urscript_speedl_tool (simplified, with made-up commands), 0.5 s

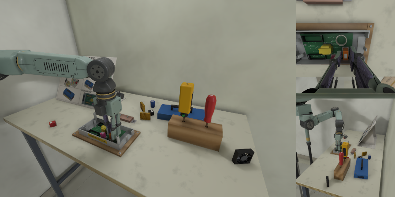R -149 339 414, 0 100 -1, 89 0 -46, 22. Base. Camera 1182, -1 43 90, 100 3 0

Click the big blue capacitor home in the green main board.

speedl(in_tool([0.015, 0.002, -0.057, 0.00, 0.00, -0.03]), a=5)
rq_move(208)
set_base([0.000, 0.000, 0.000])
